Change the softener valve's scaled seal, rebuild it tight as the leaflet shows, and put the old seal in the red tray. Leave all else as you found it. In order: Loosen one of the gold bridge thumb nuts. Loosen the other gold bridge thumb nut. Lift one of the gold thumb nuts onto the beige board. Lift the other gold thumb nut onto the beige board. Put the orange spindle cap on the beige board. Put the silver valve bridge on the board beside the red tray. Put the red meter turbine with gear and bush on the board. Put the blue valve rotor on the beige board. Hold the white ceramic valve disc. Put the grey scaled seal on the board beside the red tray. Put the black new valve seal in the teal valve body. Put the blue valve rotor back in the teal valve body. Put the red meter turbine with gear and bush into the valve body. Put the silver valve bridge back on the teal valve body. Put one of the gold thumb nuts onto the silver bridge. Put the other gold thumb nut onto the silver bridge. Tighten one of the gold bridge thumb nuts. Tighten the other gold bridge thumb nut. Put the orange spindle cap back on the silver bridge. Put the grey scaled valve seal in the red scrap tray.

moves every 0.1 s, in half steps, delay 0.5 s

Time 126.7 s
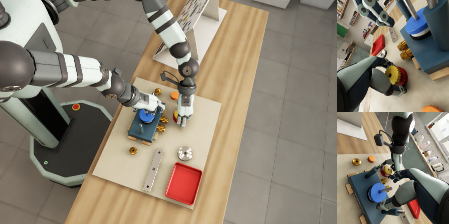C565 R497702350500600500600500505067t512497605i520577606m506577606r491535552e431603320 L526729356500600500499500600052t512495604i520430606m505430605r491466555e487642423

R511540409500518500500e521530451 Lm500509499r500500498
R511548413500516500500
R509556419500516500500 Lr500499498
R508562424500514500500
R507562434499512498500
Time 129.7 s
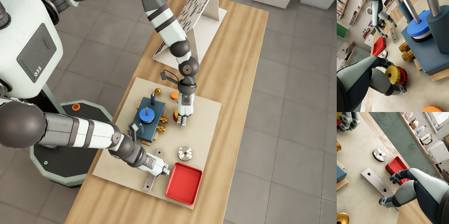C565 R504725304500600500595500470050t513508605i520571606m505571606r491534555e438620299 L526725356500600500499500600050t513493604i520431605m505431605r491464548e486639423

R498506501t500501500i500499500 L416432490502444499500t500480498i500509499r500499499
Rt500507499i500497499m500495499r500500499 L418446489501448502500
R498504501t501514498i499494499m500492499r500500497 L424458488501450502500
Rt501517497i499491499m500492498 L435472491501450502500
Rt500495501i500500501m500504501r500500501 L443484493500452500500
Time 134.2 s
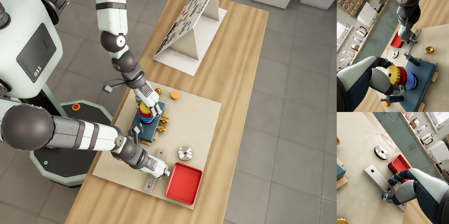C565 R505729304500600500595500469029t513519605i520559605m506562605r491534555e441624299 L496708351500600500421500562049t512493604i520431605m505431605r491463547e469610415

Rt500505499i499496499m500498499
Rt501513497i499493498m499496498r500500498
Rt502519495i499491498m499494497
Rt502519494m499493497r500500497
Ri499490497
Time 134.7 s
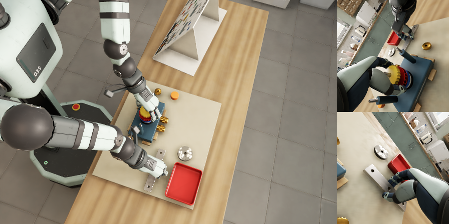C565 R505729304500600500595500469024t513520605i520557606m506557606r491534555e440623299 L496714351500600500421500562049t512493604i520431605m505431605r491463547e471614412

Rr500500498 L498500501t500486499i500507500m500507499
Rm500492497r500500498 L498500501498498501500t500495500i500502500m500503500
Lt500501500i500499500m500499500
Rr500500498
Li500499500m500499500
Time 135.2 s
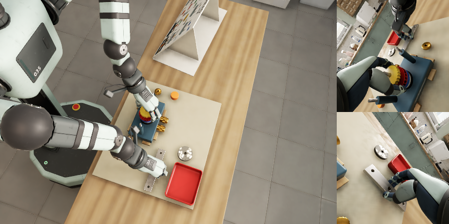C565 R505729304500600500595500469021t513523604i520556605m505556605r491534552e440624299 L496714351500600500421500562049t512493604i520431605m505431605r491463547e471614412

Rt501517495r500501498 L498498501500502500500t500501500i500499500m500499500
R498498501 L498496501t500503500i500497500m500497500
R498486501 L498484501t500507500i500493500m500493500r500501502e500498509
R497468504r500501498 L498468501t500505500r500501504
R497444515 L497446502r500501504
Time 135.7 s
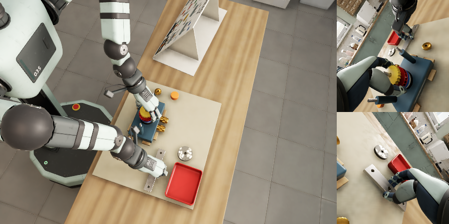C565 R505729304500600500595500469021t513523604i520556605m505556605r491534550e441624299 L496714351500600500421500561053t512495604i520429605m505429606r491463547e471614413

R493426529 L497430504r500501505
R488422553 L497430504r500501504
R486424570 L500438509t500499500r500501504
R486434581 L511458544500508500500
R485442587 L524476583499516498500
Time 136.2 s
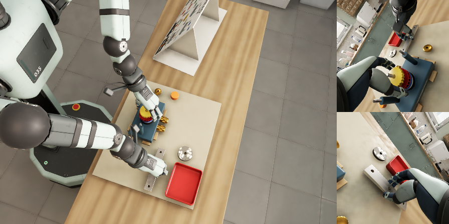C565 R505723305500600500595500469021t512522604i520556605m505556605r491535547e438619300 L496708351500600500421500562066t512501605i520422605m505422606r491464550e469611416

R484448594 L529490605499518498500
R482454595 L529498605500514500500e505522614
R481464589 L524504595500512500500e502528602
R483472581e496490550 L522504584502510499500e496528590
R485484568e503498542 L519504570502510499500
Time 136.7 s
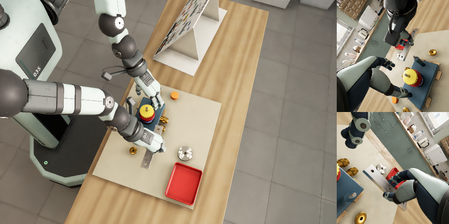C565 R501705323500600500595500469021t512523604i520556605m505556605r491536547e432606312 L498694359500600500425500566066t512500605i520422605m505422606r491466555e465604431

R488498553 L514504554500508500500
R493508532 L509502536500504500500
R494514515 L504500523502502499500
L501498511
hold
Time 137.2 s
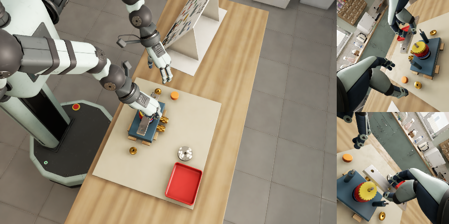C565 R497696346500600500595500469021t512523604i520556605m505556605r491536547e429601326 L505695384500600499433500574065t512500605i520422605m505422606r491466555e464611457

hold
Rt503517495r500501500
hold
hold
hold
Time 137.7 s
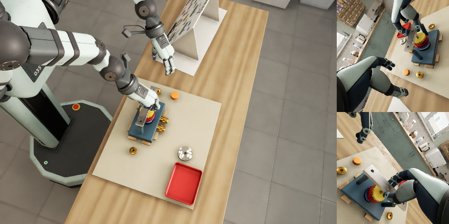C565 R497699351500600500595500469021t512523604i520556605m505556605r491536547e430602330 L507696390500600500435501576065t512500605i520422605m505422606r491466555e463613463

hold
hold
R498500497 L496496497
hold
R496498497
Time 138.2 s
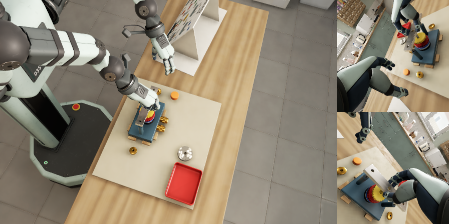C565 R497698351500600500595500469021t513522604i520556605m505556605r491537547e430602330 L507696390500600500435500576065t512500605i520422605m505422606r491466555e463613463

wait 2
R495500498500496500500
R492500498500494500500
R492504498
R495506498499498498500
R497508499
R499506498
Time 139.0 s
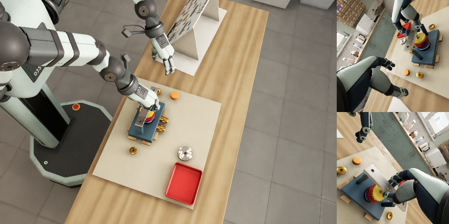C565 R496699351500600500595500469021t513522604i520556605m505556605r491537547e430602329 L507695390500600500435500576065t512500605i520422605m505422606r491466555e463612463

R499504498500498500500
R497502499500496500500
R497502499500500500500
R497504499500506500500
R497504499500504500500
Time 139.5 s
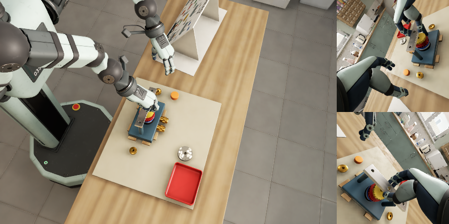C565 R496700350500600500596500472021t513522604i520556605m505556605r491537547e431603329 L507695390500600500435500576065t512500605i520422605m505422606r491466555e463612463

R497504499500498500500t501517495
hold
hold
hold
hold
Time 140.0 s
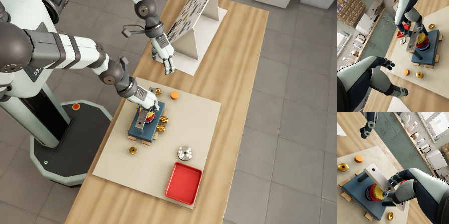C565 R496702351500600500596500471021t513522604i520556605m505556605r491537547e432604330 L507695390500600500435500576065t512500605i520422605m505422606r491466555e463612463

R497506499
R496514497
R496516497
R496512497
hold
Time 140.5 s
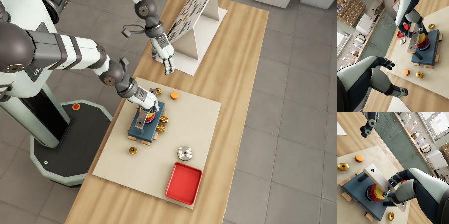C565 R496702350500600500596500472021t513522604i520556605m505556605r491537547e432604330 L507695390500600500435500576065t512500605i520422605m505422606r491466555e463612463

L496498497
hold
hold
Rt500513496i499493498m500495498 Lt500498500i500502500m500501500
R497498499500498500500t500504499i500498499m500498499 Lt500495500i500506500m500505500
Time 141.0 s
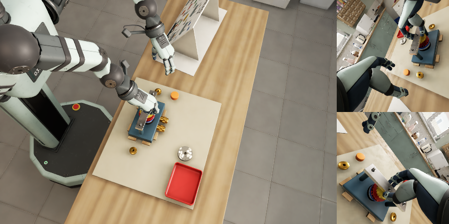C565 R496706350500600500596500472021t513522604i520556605m505556605r491537547e434605330 L507695390500600500435500576065t512500605i520422605m505422606r491466555e463612463

Rt500499500i500501500m500501500 Lt500492500i500509500m500508500
R496498497500502500500 Lt500490500i500510500m500510500
Rt500499500m500501500 Lt500495500i500505500m500505500
R497496499i500501500m500501500 L496500497t500496500i500505500m500505500
R497484499t500497500i500503500m500503500 L494508490500494500500t500496500m500504500
R497466499t500494500i500507500m500506500r500499502 L493522479500488500500t501500500i500501500m500501500
R497444499t500493500i500507500m500507500r500498505 L490544471500484500500t500495500i499503500m500503499
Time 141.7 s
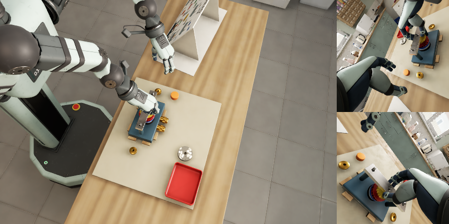C565 R496706350500600500596500472024t513521605i520558605m505558605r491537547e434605330 L507695390500600500435500576050t512492605i520431605m505429606r491466555e463612463

R496430493500496500500t499495500r500498505 L489564467500484500500t500499500i499500500m500501500
R485440460500484500500m500502500r500499505 L490578471500482500500t500497500i500502500m500502500
R472468426500472500500i499500500r500499504 L492580477500484500500t500499500i500499500m501500500
R467512413503472501500 L494568485500488500500t500500499m500500499
R467546417503476501500r500500502 L496554493t500501500m500499500
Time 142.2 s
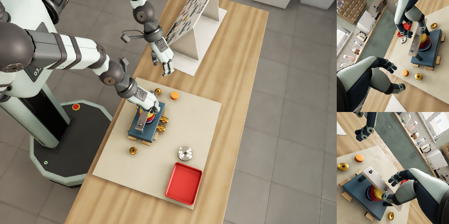C565 R496699350500600499596500472036t513516605i521564605m505564605r491535549e430602329 L506701386500600500429500571040t513488605i520435605m505434605r491466555e466612457

R472570431500480500500 L497540499t500501500
R477580444500484500500 L499524503
R480582456500488500500 L499510503500498500500
R482580464500490500500 L498502501
R488568475500494500500
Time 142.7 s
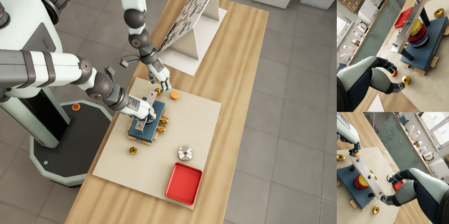C565 R490696333500600500600500492040t513513605i520565605m505566605r491534555e421599308 L504720381500600500421500562038t513486604i520436605m505435605r491466555e477620444

R492556482500496500500
R494538490
R497524495
R497510499
hold
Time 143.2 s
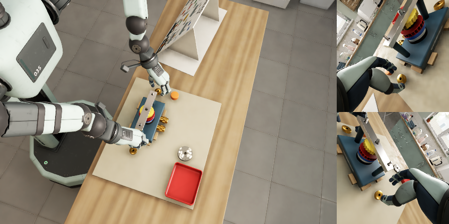C565 R485717321500600500600500503040t512513605i520565605m505566605r491534555e428611294 L505723381500600500421500561039t513486604i520436605m505435605r491466555e478622443

hold
hold
hold
hold
hold
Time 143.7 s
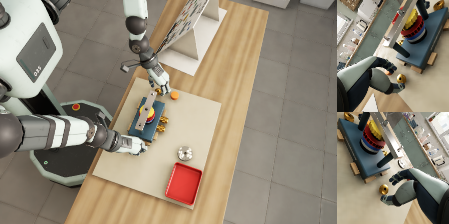C565 R485723319500600499600500504040t512513605i520565605m505566605r491534555e430616292 L504723381500600500421500561039t513486604i520436605m505435605r491466555e478622443

R499498503
L498500501
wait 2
L498498501
R498502501t500501500 L498500501
R500516500502500499500i500499500m500499500e508520489 L499512503
R500528500e515530487 L500526504499500498500
R500530500 L499530503
R500524500 L499524503
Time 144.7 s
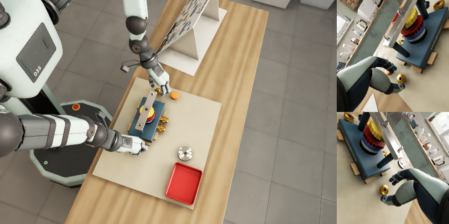C565 R485723320500600499600500504040t512513605i520565605m505566605r491534555e430616292 L505723381500600500421500561039t513486604i520436605m505435605r491466555e478622443

R498514501 L497514504
hold
R496504500 Lm500501500
Lm500501500
hold
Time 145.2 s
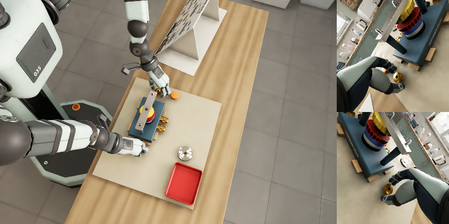C565 R486729320500600500600500504038t513514605i520564605m505564605r491534555e434621291 L505729382500600500421500561039t513486604i520436605m505435605r491466555e481627442

Ri501501500
Rm500501501 Lm500501500
hold
Rt500501500i500499500m500499501 Lt500498500i500502500m500502500
R496500500500498500500t500505500i500495500m500495500 L498498501t500495500i500505500m500505500
R496496500 L498496501500498500500
Rt500505500i500495500m500495500 L499496498500500500500i500505500m500505500
Rt500504500i500495500m500495500 L497496499t500496500i500505500m500505500
R497498499t500504500i500495500m500495500 Li500505500m500505500
Rt500504500i500495500m500495500 Lt500496500i500505500m500505500
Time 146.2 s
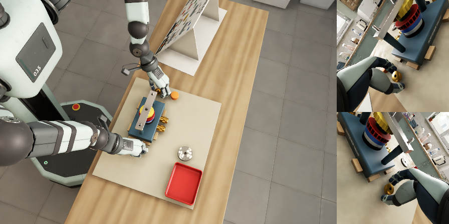C565 R486729320501600500600499504037t513514605i520564605m505564605r491534555e434621290 L505729382501600500421501561037t513486604i520437605m505435605r491466555e481627443

Rt500500499i500497500m500495500 Lt500501500i500501500m500505500
Rt500503499m500499499 Lt500501500m500505500
Rt501510498i499496499m500497499r500500499 Lt500495499i500503499m500502499
Rt501517496i499494498m500495498r500500497 Lt501487497i499506498m500503498r500500498
Rt502518495i498492497m500493497 Lt501485497i499507499m500504498
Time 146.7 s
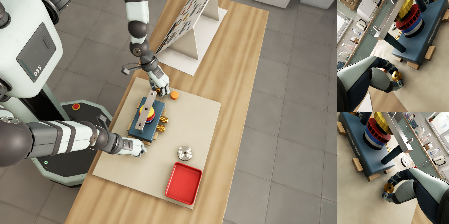C565 R485729319500600500600500505023t513521605i520556605m505556605r491534555e433621290 L505729382500600500421500561024t513480605i520444606m505444605r491466555e481626443

Rt502518495i498491497m499492497 Li499506499r500500498
Rr500500498 Li499507498m499505498r500500498
Rr500500498 Lr500500498
R498496501m500492497r500500498 L500496500i499508498m500506498r500500498e501506506
R498484501 L498484501t501486497r500500498
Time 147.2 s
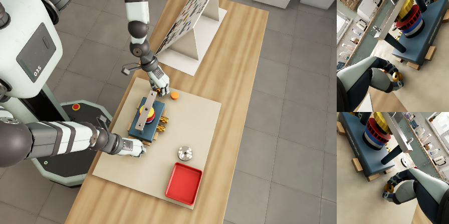C565 R485729319500600500600500505020t513522604i520555605m506555605r491534554e433621290 L505729382500600500421500561021t513479604i520445605m505446605r491466554e481626443

R498466501500498500500t501517495r500500498 L498468501r500500498
R497446504500478500500 L497444499t501486496m500506497r500499498
R497434504500454500500 L494424497500496500500t501485496i499508497r500499498
R498432505500426500500r500501498 L489410481500474500500r500499498
R502436508502404499500 L487406464501450502500r500499498
